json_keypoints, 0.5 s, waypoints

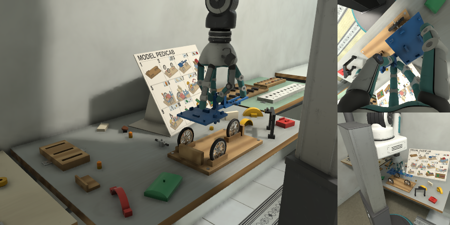R 240 137 172, 0 1 -100, 95 32 1, 8, tips 0 -12 146, 89 -29 145, 7 10 146, -7 10 146, -89 -29 145. Base. Camera -431 576 388, 87 -38 -31, -40 -92 0
{"arm": {"points": [239.2, 135.2, 292.1, 226.6, 132.5, 172.0, 252.8, 141.4, 172.3], "thumb": [0.0, -11.6, 146.0], "index": [89.0, -29.1, 145.1], "middle": [6.9, 9.8, 146.0], "ring": [-7.0, 9.8, 145.6], "little": [-89.4, -29.1, 144.7]}, "base": [0.0, 0.0, 0.000]}

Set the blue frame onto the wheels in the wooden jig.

{"arm": {"points": [239.8, 135.7, 258.8, 227.8, 133.4, 138.7, 253.0, 141.9, 138.9], "thumb": [0.0, 13.4, 127.9], "index": [88.7, -28.9, 145.3], "middle": [-3.8, -9.4, 131.9], "ring": [2.2, -10.0, 131.6], "little": [-89.0, -28.9, 144.9]}, "base": [-0.2, 0.2, 0.000]}
